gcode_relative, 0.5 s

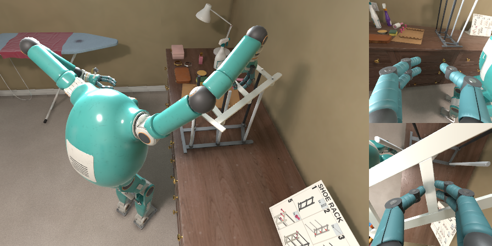R 337 -493 524, 7 8 -99, 81 -59 1, 16, tips 0 -18 145, 12 15 146, -12 16 146. L 303 312 198, 43 -85 -31, -88 -47 8, 38, tips 0 28 146, 12 -27 147, -12 -27 147. Base. Camera -471 -692 1105, 60 34 -72, 53 -84 4

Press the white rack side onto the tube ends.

T1 G91 G1 X86.3 Y59.1 Z-22.7 A-0.5 B0.2 C-20.1 S1.4
T1 M100 (middle) 0.0 1.4 1.3
T2 G91 G1 X0.0 Y0.0 Z0.0 A0.0 B0.0 C0.0 S38.1
